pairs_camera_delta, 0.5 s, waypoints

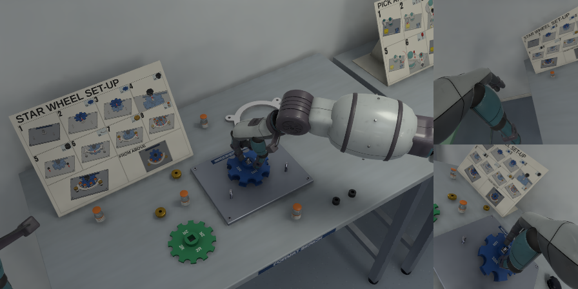R 89 41 1175, 4 69 73, -79 -43 44, 17, tips 21 31 153, 23 81 155, 9 55 79. L -369 224 688, 5 69 72, 75 45 -48, 119, tips 22 14 152, 30 -130 154, 6 -130 154. Camera 946, -6 -69 -72

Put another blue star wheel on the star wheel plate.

R: position x=+19 y=-33 z=-3 rotation rx=+0.0 ry=-0.2 rz=-0.1 grip=+6 thumb thumb_x=+0 thumb_y=-5 thumb_z=+0 index index_x=-1 index_y=+7 index_z=+0 middle middle_x=+0 middle_y=-1 middle_z=+5 | L: position x=+1 y=+0 z=+0 rotation rx=+0.3 ry=+0.6 rz=+0.1
